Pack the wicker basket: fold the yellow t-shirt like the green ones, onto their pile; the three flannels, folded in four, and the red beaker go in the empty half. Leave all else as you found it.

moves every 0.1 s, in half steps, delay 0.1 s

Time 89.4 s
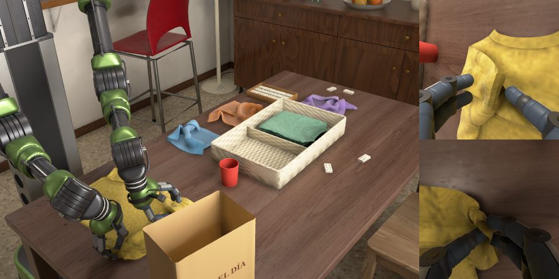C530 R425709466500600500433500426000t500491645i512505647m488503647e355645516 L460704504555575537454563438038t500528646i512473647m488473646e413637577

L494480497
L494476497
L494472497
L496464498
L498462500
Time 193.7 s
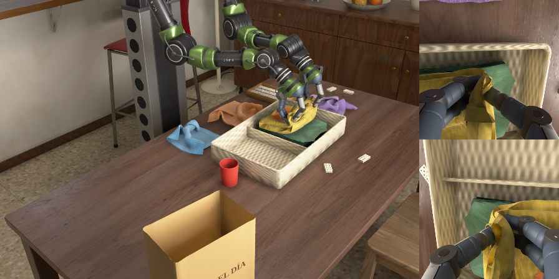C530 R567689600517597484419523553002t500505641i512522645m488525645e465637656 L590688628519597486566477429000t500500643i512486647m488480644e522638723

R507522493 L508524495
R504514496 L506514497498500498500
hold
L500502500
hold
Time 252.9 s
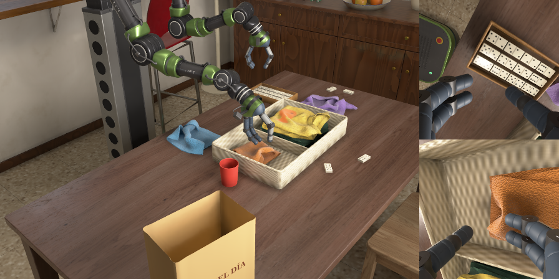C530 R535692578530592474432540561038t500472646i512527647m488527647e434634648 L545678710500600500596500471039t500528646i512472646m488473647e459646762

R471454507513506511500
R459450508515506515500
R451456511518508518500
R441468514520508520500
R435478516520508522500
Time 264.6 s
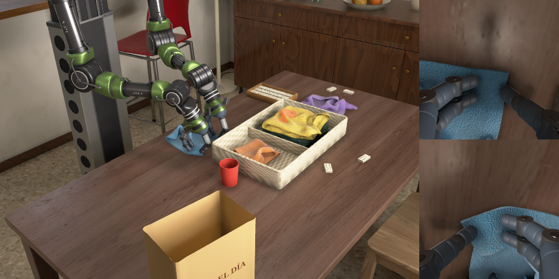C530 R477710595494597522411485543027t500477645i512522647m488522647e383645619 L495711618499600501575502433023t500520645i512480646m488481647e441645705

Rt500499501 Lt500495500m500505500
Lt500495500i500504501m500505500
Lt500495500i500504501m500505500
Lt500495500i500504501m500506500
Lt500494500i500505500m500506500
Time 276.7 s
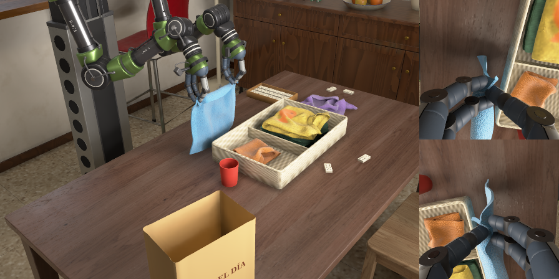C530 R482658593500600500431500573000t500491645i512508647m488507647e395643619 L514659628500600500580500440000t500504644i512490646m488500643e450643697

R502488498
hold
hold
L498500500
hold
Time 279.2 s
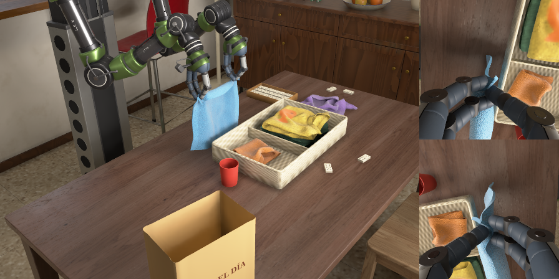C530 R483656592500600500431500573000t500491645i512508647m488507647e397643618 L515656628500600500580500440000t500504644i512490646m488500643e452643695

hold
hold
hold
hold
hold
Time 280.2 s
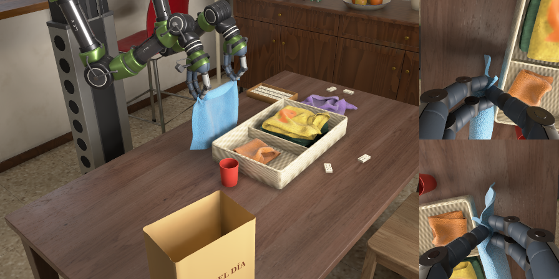C530 R483656592500600500431500573000t500491645i512508647m488507647e397643618 L515656628500600500580500440000t500504644i512490646m488500643e452643695

hold
hold
hold
hold
hold
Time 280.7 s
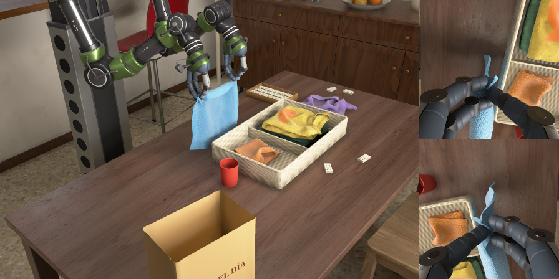C530 R483656592500600500431500573000t500491645i512508647m488507647e397643618 L515656628500600500580500440000t500504644i512490646m488500643e452643695

hold
hold
R502504498 L502500498
R506512495 L505502493
R509522491 L509506491
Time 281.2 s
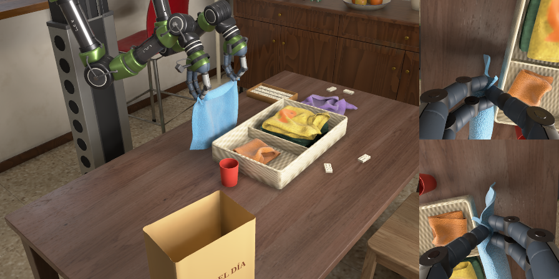C530 R483656592500600500431500573000t500491645i512508647m488507647e397643618 L515656627500600500580500440000t500504644i512490646m488500643e452643695

R509530491 L509510491
R507534491 L507514493
R502534496 L504516496
R491530507 L493516507
R479526516 L481518516
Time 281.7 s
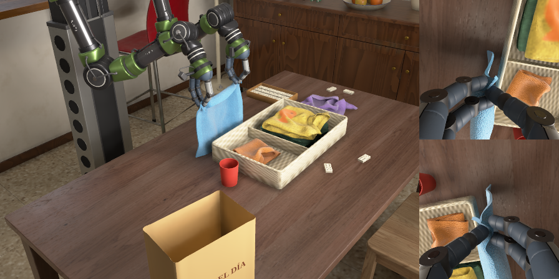C530 R485663590500600500431500573000t500491645i512508647m488507647e396643618 L517659626500600500580500440000t500504644i512490646m488500643e453643694

R470522527 L468520527
R463520532 L463520532
R463522534 L461524534
R463524532 L465524531
R467526529 L467526529
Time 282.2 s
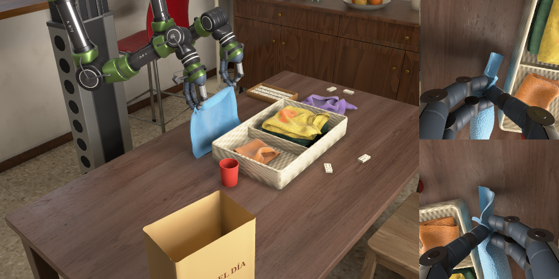C530 R479668596500600500431500573000t500491645i512508647m488507647e389644620 L511663631500600500580500440000t500504644i512490646m488500643e447644700

R468526527 L468526527
R468528527 L468528527
R468528527 L468528527
R468530527 L468530527
R470530527 L468530527
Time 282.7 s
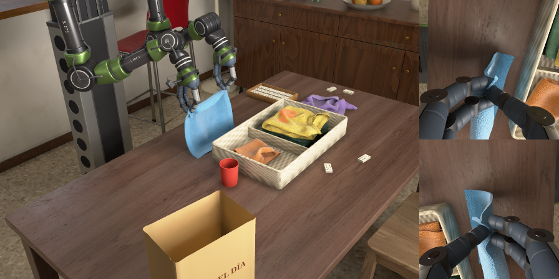C530 R473673601500600500431500573000t500491645i512508647m488507647e380645621 L505669637500600500580500440000t500504644i512490646m488500643e440646708

R470530527 L470530527
R470530525 L470530527
R470530525 L470532525
R470532525 L470532525
R470532525 L470532525
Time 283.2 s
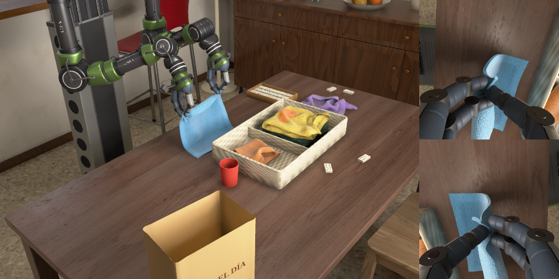C530 R467680607500600500431500573000t500491645i512508647m488507647e372646622 L499675642500600500580500440000t500504644i512490646m488500643e434646716

R470532525 L472532525
R472530523 L474530525
R476526520 L478526520
R481522516 L482520518
R487516511 L485516511
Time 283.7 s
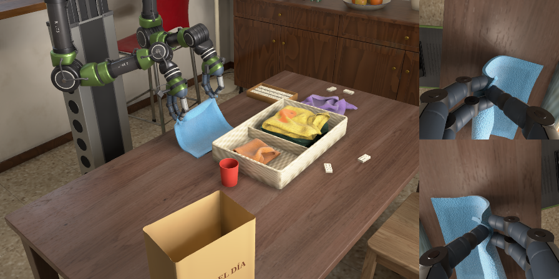C530 R462686611500600500431500573000t500491645i512508647m488507647e365645622 L494682647500600500580500440000t500504644i512490646m488500643e428645723

R491510507
hold
hold
hold
R500502500498500498500 L500502500498500498500
R502506498496500496500 L502506498498500496500
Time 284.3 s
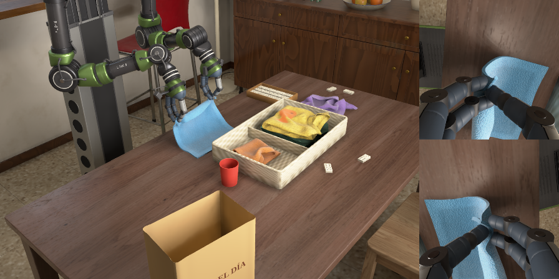C530 R461688612500600500431500573000t500491645i512508647m488507647e363645622 L493683648500600500580500440000t500504644i512490646m488500643e427644725

R502510496493500493500 L504512496495500492500
R503514494493500491500 L505518493493500491500
R505520491491500489500 L509524491489500489500
R509524489489500487500 L511528489487500487500
R511526487487500485500 L513528487487500485500
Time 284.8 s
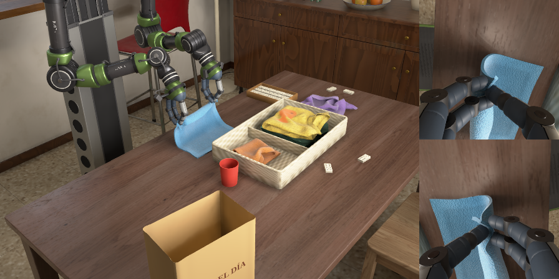C530 R462691611505600495431507572000t500491645i512508647m488507647e362645621 L494687646505600495580493440000t500504644i512490646m488500643e426644727

R511524487487500485500 L515528485487500485500
R513524487487500485500 L515530485487502485500
R513524487487500485500 L516530482487502485500
R515524485487500485500 L518530482487500485500
R514524483489500485500 L520528482487500485500
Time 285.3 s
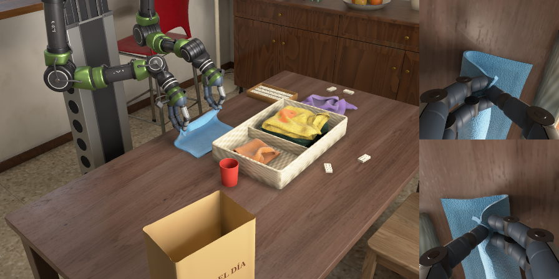C530 R465696608515598486433521571000t500491645i512507647m488507647e359645621 L498693643515598486578480441000t500504644i512490646m488500643e424643729

R514522483489500485500 L520528480487500485500
R514522483489500485500 L520528480489500485500
R516520482487500485500 L520526480489500485500
R516520482487500485500 L520524480487500485500
R516518482487500485500 L520522482487500485500
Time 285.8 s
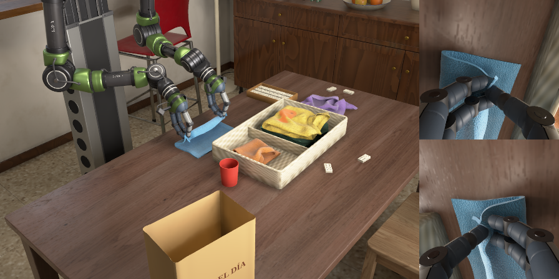C530 R469701604525594477435533569000t500491645i512507647m488507646e358645621 L503699638525594478576467444000t500504644i512490646m488500643e424643729

R517516484487500485500 L520522482487500487500
R515516485487502485500 L520520482489500487500
R517516484487500485500 L520520482489500487500
R515516485487500485500 L520518482489500487500
R515514485487500485500 L518518482489500487500
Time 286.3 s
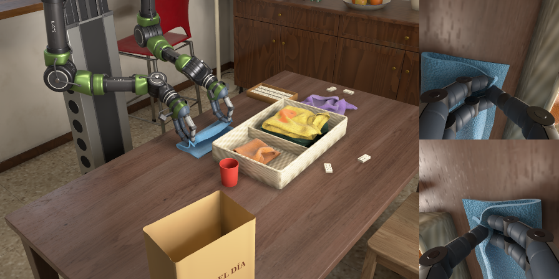C530 R472704600534589469440546565000t500491645i512507647m488507646e359645621 L507703634533589470572455447000t500504644i512490646m488500643e425644728

R513512487489500485500 L517516484489500489500
R513510489491500487500 L515514485491500489500
R511506491493500489500 L511510489493500493500
R507504493493500493500 L507506491495500494500
hold
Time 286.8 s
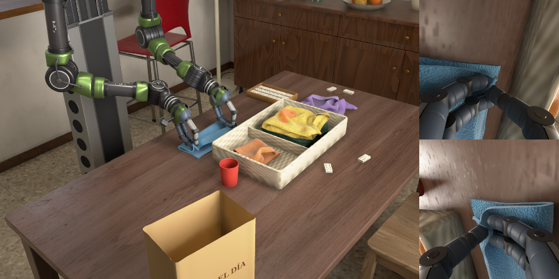C530 R476706597542583463444556561000t500491645i512507646m488506646e360645621 L511706630539585464569447450000t500504644i512490646m488500643e427644725

hold
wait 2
R496498500
R494500503
R490500505 L500500500
R489500507
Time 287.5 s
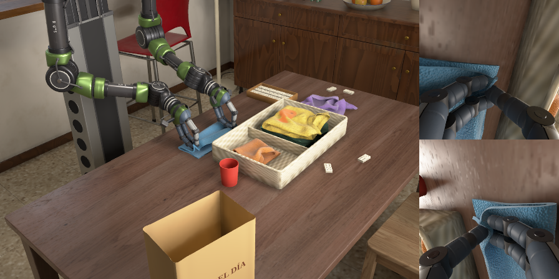C530 R476707597542582462444557560000t500491645i512507646m488506646e360645621 L511707630540584463568446451000t500504644i512490646m488500643e427644725

R487498507 L500502500
R487500507
R486502505 L498504502
R488504505 L498504502
R490506505 L498506502
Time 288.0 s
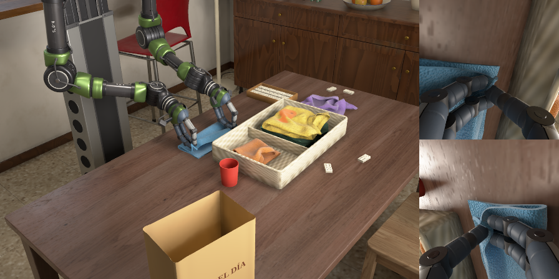C530 R474707598542582462445557560000t500491645i512507646m488506646e359645620 L511707630540584463568446451000t500504644i512490646m488500643e427644725

R492506505
R492508503 L500504500
R494506503 L500504500
R496504500
hold
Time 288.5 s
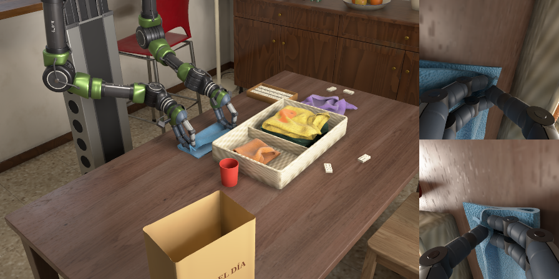C530 R472708599542582461444557560000t500491645i512507646m488506646e358645620 L511708630540584463568446451000t500504644i512490646m488500643e427645724

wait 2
R500498500t500527483i500479489m500479489 L500498500t500477485i500521490m500512493
R502496498t500511493i500494496m500494496 L502496498t500494494i500507496m500498499
R504494496t500491499i500512500m500512500 L504494498t500515500i500491500m500481502
R504494496t500483500i500518500m500519500 L506494497t500522502i500484501m500481503
R504494496t500481501i500519500m500520501 L506494497t500524503i500483502m500475504
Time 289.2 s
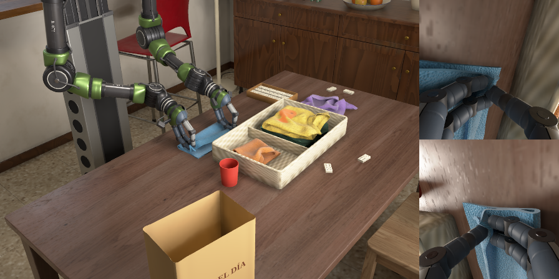C530 R473708599542582461444557560002t500490644i512509646m488508645e358645620 L512708630540584463568446451000t500506643i512489645m488497643e428645724

R504494496t500489501m500511501 L504494496t500513501i500489501m500479502
R504494496i500509501m500506501 L504496498t500503500i500493500m500483501
R502496496t500501500i500507501 L504496498m500487500
R504496496t500501500 L504496498m500489501
R504496496 L504496498m500491501
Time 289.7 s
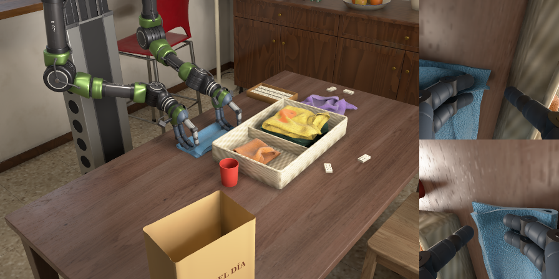C530 R474707598542582462445557561035t500473645i512526646m488526647e359645620 L513707629540584463568446451037t500527645i512473646m488473646e428645723

R504496496i500503501 L504496498i500500501m500493502
R504494496 L504496498i500501501m500495502
R502496496i500501501 L504498498m500497501
Ri500500501m500499500 L502498500i500503500m500499501
R500496498i500499501 L502496500m500500501
